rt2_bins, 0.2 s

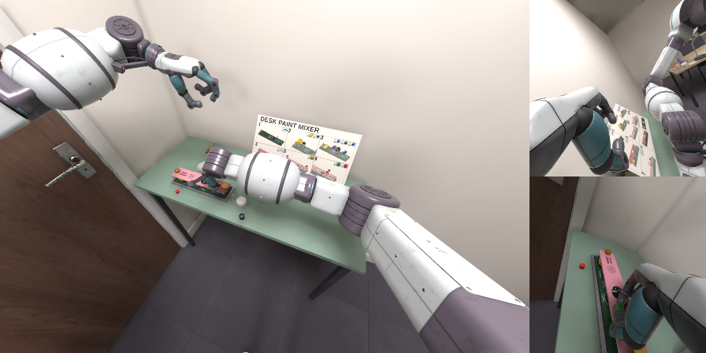R 645 323 44, 2 3 -100, 73 69 3, 2, tips 24 41 132, 27 71 134, 9 56 79. L 710 278 384, 1 -42 -91, -1 91 -42, 20, tips 24 -30 133, 25 -87 135, 9 -54 92. Base. Head 9 48. Camera 191 12 647, 67 11 -74, 16 -99 0

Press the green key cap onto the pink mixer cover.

0 127 128 130 128 128 128 255 128 128 128 128 128 128 128 128 128 128 128 128 128 128 128 211 128 128 128 128 128 128 128 128 128 128 128 128 128 128
